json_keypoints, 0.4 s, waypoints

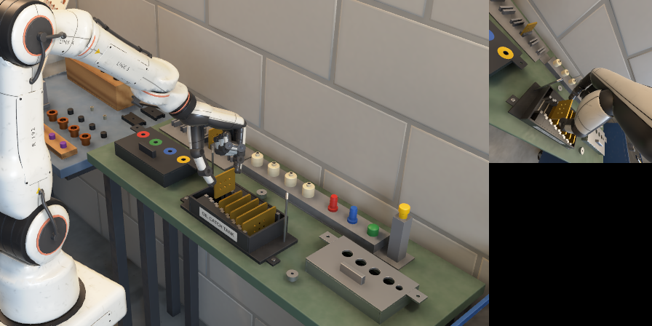R 558 -66 124, -7 -33 -94, 98 -21 0, 35, tips 22 28 176, 22 106 178, 9 64 89, -15 61 79, -31 60 72. Base. Camera -578 -896 1059, 69 47 -54, 57 -82 2
{"arm": {"points": [567.1, -26.7, 236.6, 531.4, -60.6, 123.7, 585.4, -72.3, 123.6], "thumb": [21.9, 28.3, 176.4], "index": [21.6, 105.7, 177.6], "middle": [8.9, 64.1, 88.9], "ring": [-14.7, 60.9, 79.4], "little": [-31.2, 59.7, 71.9]}, "base": [0.0, 0.0, 0.000]}

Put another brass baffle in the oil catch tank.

{"arm": {"points": [567.7, -25.7, 233.9, 539.5, -61.4, 121.0, 578.7, -69.8, 121.0], "thumb": [22.5, 46.6, 173.1], "index": [23.4, 87.5, 174.5], "middle": [8.9, 64.2, 88.8], "ring": [-15.0, 61.4, 79.1], "little": [-30.5, 59.7, 71.8]}}
